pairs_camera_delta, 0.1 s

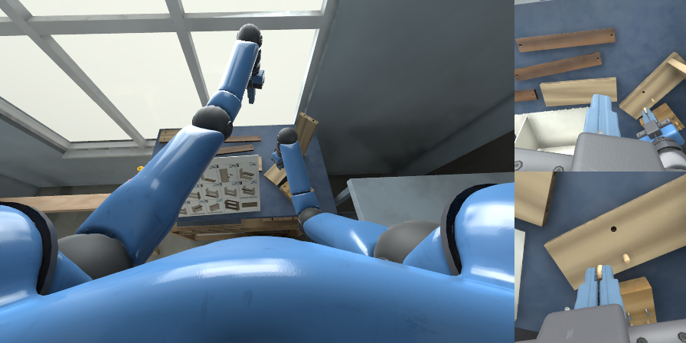R 116 -27 853, 1 46 89, 84 -49 25, 6. L -23 -307 732, 0 47 88, 97 21 -11, 0. Base. Head -2 62. Camera 1677, 0 -47 -88

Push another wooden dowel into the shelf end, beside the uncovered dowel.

R: position x=+1 y=-10 z=+12 rotation rx=+0.0 ry=+4.0 rz=+7.5 grip=-6 | L: position x=+0 y=+0 z=+0 grip=+1 | base forward=+0 left=+0 turn_left=+0.0
